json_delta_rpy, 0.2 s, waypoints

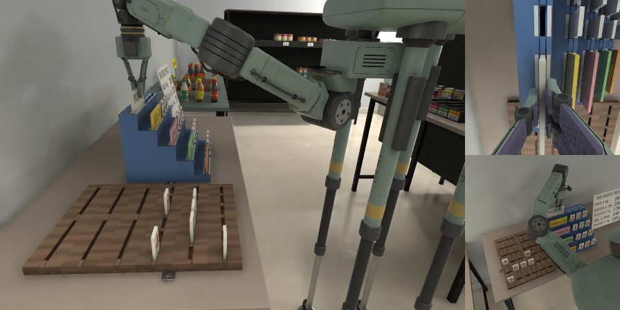R 761 -90 236, 0 0 -100, -100 0 0, 5. Base. Camera 540 790 400, -6 -92 -38, -100 6 3

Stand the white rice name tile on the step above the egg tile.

{"arm": {"position": {"x": 0.0, "y": 0.0, "z": -10.0}, "rotation": {"roll": 0.1, "pitch": -0.1, "yaw": 0.0}, "grip": 0.00}}
